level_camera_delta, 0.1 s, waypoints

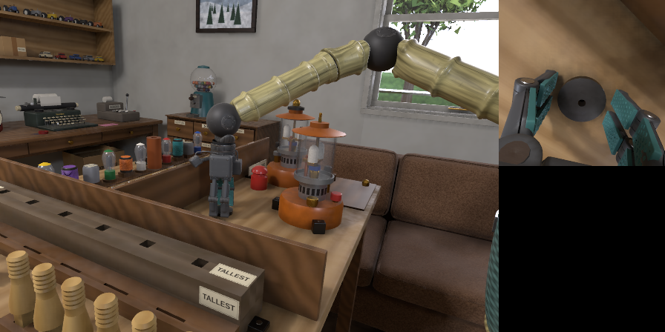R -56 343 827, 1 100 0, 10 0 99, 69. Camera 358, 1 27 96, 100 -5 0

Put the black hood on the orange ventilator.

R500503499500499500500
